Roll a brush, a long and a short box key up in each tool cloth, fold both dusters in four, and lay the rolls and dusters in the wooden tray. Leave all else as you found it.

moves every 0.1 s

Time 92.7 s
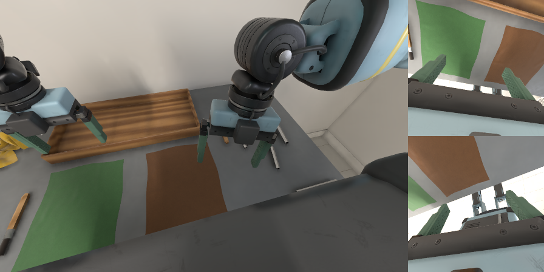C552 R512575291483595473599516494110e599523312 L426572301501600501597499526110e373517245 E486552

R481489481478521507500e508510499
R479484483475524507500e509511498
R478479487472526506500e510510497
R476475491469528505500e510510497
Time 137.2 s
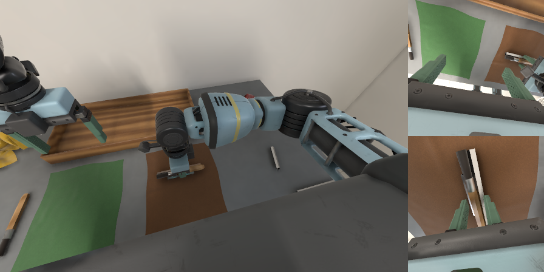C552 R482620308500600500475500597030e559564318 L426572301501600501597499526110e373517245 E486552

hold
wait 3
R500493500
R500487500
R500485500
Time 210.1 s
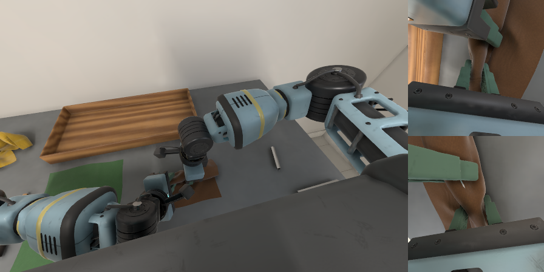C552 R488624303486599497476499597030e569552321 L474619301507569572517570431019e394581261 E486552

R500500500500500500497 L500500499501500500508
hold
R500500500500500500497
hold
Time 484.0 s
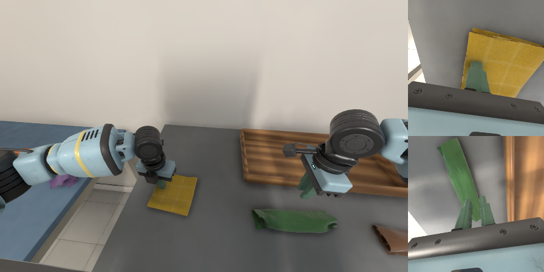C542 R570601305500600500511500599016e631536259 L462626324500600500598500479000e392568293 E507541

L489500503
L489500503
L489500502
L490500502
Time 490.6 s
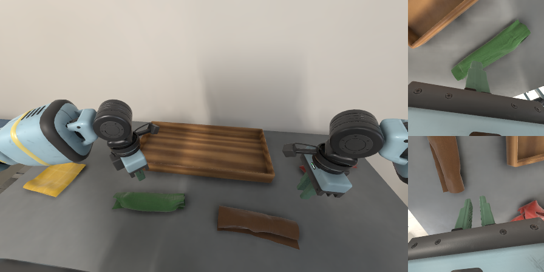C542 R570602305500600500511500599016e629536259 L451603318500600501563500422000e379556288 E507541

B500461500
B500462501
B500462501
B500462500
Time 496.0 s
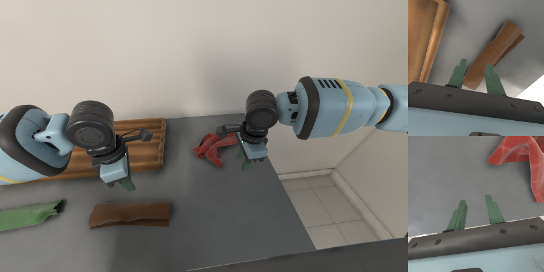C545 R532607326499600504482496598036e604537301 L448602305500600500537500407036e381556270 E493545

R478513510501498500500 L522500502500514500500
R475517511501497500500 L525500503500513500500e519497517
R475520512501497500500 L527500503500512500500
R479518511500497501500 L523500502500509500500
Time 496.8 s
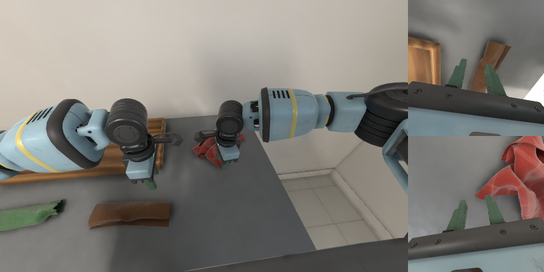C545 R517618333498600505476495597036e589543308 L463602307500600500512500401036e393556280 E493545

hold
R499503501500498500508
R498506502500497499500
R497510502500497499500
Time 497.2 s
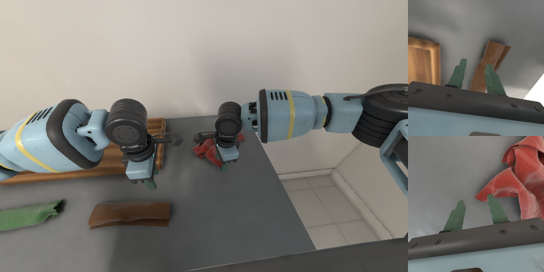C545 R516619334499600505474495596044e588544308 L463602307500600500512500401036e392556280 E493545

R497512502501496500500
R498514502500497500500
R499514501
R500512500
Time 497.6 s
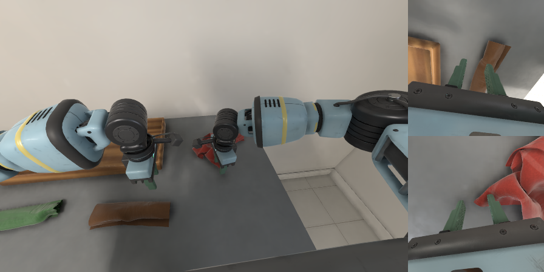C545 R516625334499600505470495595044e587547309 L463602307500600500512500401036e392556280 E493545

R500508499
R500504499
hold
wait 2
R500501500
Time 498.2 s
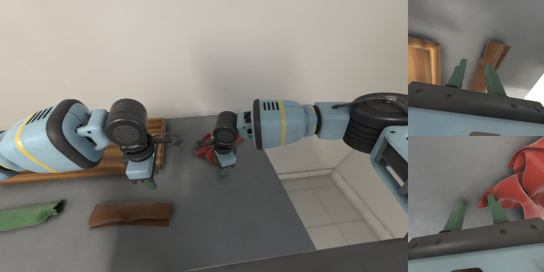C545 R516627334499600505470495595044e586549309 L463602307500600500512500401036e392556280 E493545

R500502500
R500503500
R500504500
hold
hold
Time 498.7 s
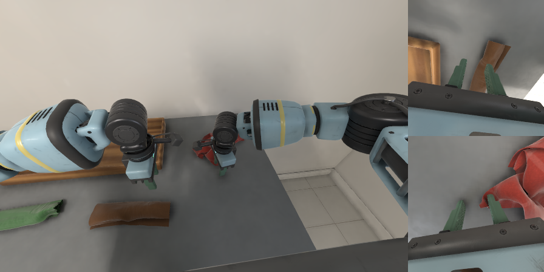C545 R516627334499600505470495595044e586549309 L463602307500600500512500401036e392556280 E493545

hold
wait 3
R500503500500500500494
hold
R500503501500500500494
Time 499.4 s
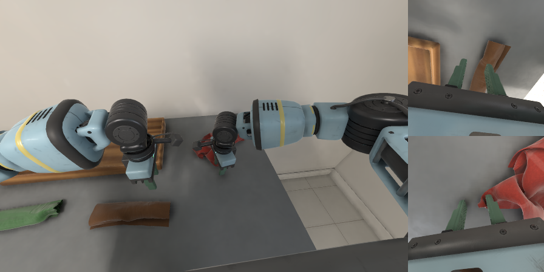C545 R516627334499600505470495595038e586549309 L463602307500600500512500401036e392556280 E493545

hold
R501503499499500500494
hold
R501503499500500500494
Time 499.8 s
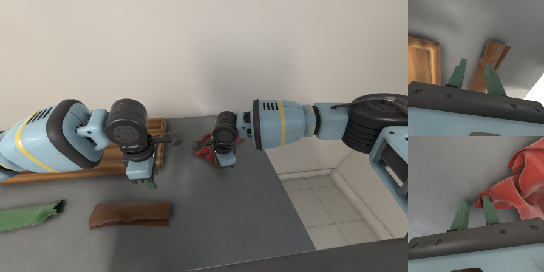C545 R516627335499600505470495595026e586549309 L463602307500600500512500401036e392556280 E493545

hold
R501504499499500500494
hold
R501504499499500499495
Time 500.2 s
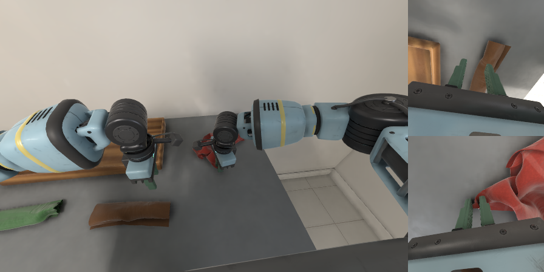C545 R515627335498600505470495595015e586549309 L463602307500600500512500401036e392556280 E493545

hold
R501504499499500500497
hold
R501504499499501500497
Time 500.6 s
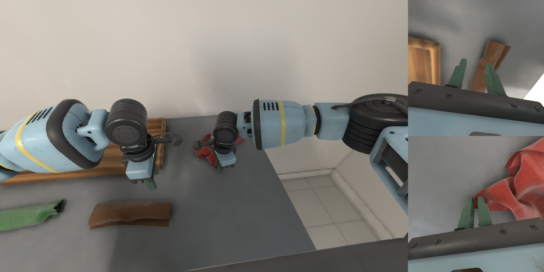C545 R515627335498600505470495595009e586549309 L463602307500600500512500401036e392556280 E493545

hold
hold
hold
R501504499500500499497
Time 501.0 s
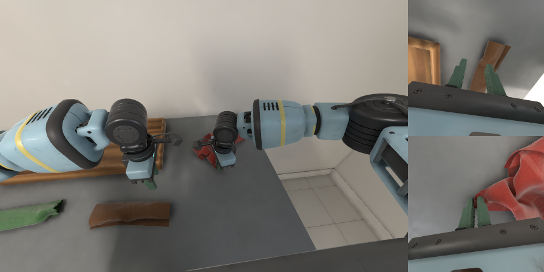C545 R515627335499600505471495596003e586549309 L463602307500600500512500401036e392556280 E493545

R501504499500500499504
R501504499499500500504
hold
hold
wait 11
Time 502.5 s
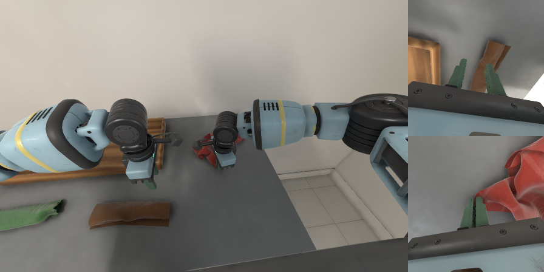C545 R515627335498600505471495596003e586549309 L463602307500600500512500401036e392556280 E493545

R502496498
R504492496
R507486492
R510482488499500499500
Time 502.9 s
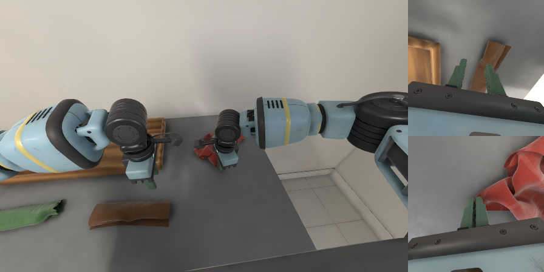C545 R517624332499600504471495596003e589547308 L463602307500600500512500401036e392556279 E493545

R513482485
R515486483498500499500
R516488482
R517489482498500500500
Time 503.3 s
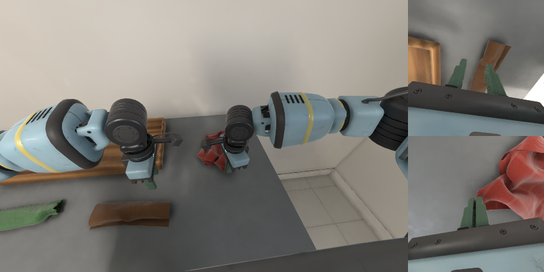C545 R524617325500600503471497596003e596544305 L463602307500600500512500401036e392556279 E493545

R517490481e519491491
R517491481498500499500
R517492481498500499500
R517494481498500499500
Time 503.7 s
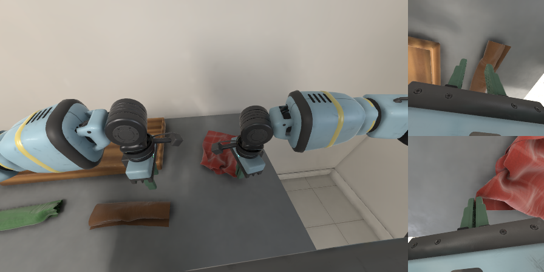C545 R531613317500600500471500596003e605541301 L463602307500600500512500401036e392556280 E493545

R518497480497500499500
R518500479497500499500
R518501479497500499500
R517502479497500499500
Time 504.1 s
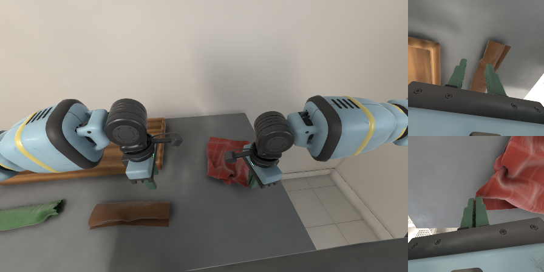C545 R539612308501600497471503596003e613541297 L463602307500600500512500401036e392556280 E493545

R517504479496500499500
R517504480496500499500
R514503483e512499490
R510502488498500499500
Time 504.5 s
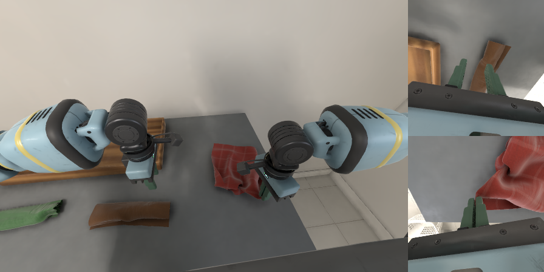C545 R546613300503600492471508595003e619541291 L463602307500600500512500401036e392556279 E493545

R505500494
hold
hold
hold
hold
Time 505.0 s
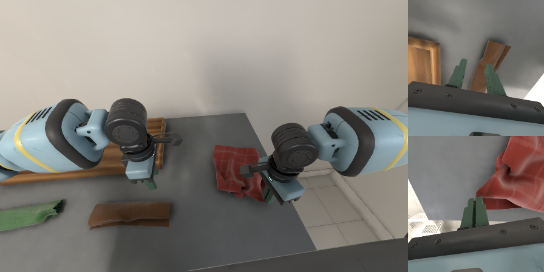C545 R548613298503600491471509595003e620541291 L463601307500600500512500401036e392556280 E493545

R497493503502500501500
R494484506504501501500
R490475508506502501500
R488468510508503502500
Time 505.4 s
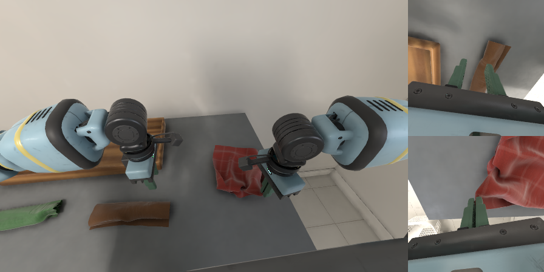C545 R544605301501600498473502596003e619538291 L463601307500600500512500401036e392556279 E493545

R487465512509503502500
R487465512508503502500e494479502
R486465512508503502500
R486465513509503503500
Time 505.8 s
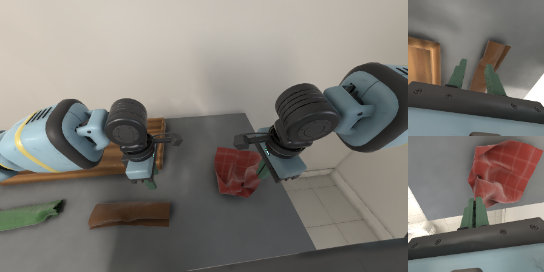C545 R538589306498599512478488597003e617530292 L463602307500600500512500401036e392556280 E493545

R485466514509502502500
R484467515508502502500
R483468516508502502500
R482469518508502501500e485479504
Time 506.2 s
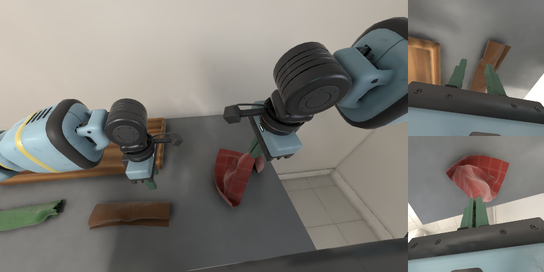C545 R531575313495597524481476595003e612523294 L463602307500600500512500401036e392556280 E493545

R481469518508503501500
R481469518508503501500
R481470518508502501500
R481469518508502502500
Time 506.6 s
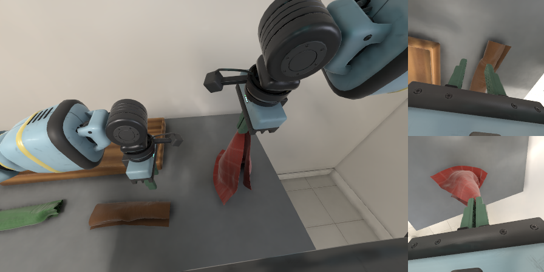C545 R522561321495593535485464592003e603515296 L463602307500600500512500401036e392556280 E493545

R482469518509502502500
R482470518508502501500
R485476514506502501500
R490483510505501501500e490490499
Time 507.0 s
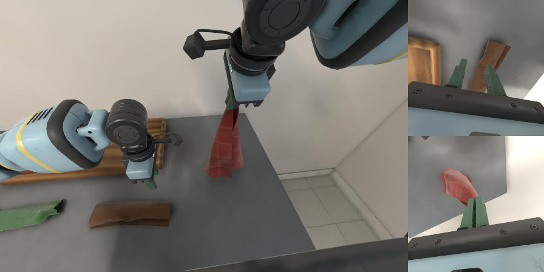C545 R515549328494589545489455588003e596509297 L463602307500600500512500401036e393556280 E493545

R495491505e496493498
hold
R500500500501500500500
hold
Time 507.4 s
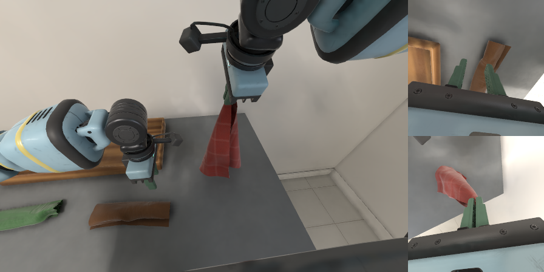C545 R515548329494588547489453587003e594507296 L463602307500600500512500401036e392556280 E493545

hold
hold
hold
hold
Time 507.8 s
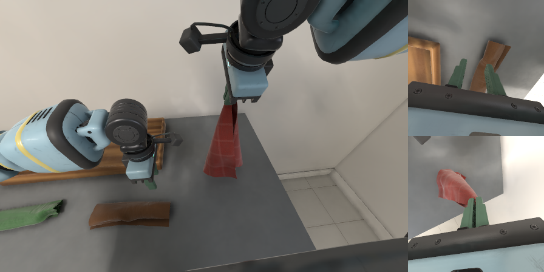C545 R515548328494588547489453587003e594507296 L463602307500600500512500401036e392556280 E493545

hold
hold
hold
hold
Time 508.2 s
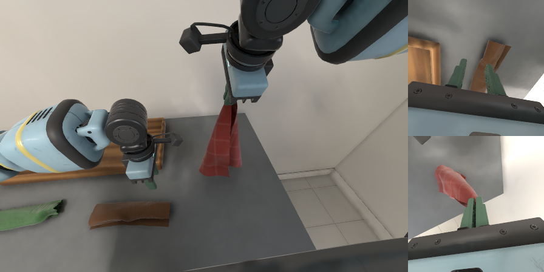C545 R515548328494588547489453587003e594507296 L463602307500600500512500401036e392556280 E493545

hold
hold
hold
hold
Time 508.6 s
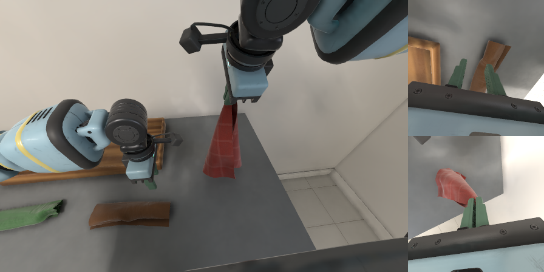C545 R515548328494588547489453587003e594507296 L463602307500600500512500401036e392556280 E493545

hold
hold
hold
hold
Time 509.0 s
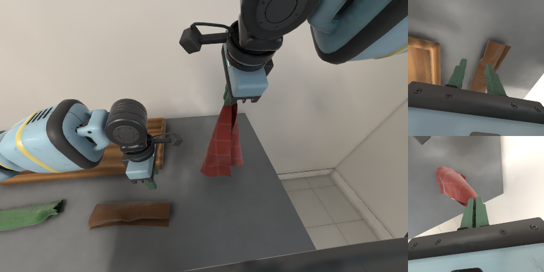C545 R515548328494588547489453587003e594507296 L463602307500600500512500401036e392556280 E493545

hold
hold
hold
hold
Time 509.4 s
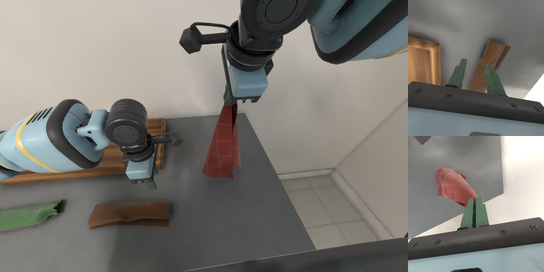C545 R515548328494588547489453587003e594507296 L463602307500600500512500401036e392556280 E493545

hold
hold
hold
hold
